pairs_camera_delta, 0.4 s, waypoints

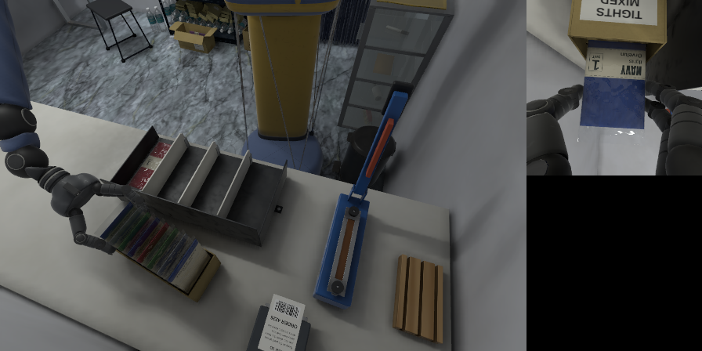R -341 125 660, 79 60 15, 48 -75 46, 91, tips 0 -60 177, 15 58 178, -15 51 178. Base. Camera 756, -5 -54 -84

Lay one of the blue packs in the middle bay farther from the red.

position x=-3 y=-29 z=-46 rotation rx=+0.2 ry=+0.0 rz=+0.1 grip=-15 thumb thumb_x=+0 thumb_y=+11 thumb_z=+0 index index_x=+0 index_y=-12 index_z=+0 middle middle_x=+0 middle_y=-4 middle_z=+0 | base forward=+0 left=+0 turn_left=+0.0
